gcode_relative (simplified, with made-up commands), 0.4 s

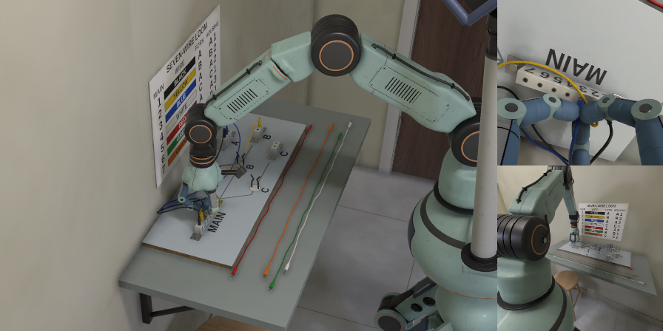R 547 177 56, 0 0 -100, 13 99 0, 2, tips 0 -10 132, 7 4 131, -8 5 132. Base. Camera -9 1444 1254, 26 -75 -61, -94 -34 2

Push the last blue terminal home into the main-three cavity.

G91 G1 X0.8 Y-0.3 Z-7.1 A0.0 B0.0 C0.0 S6.9
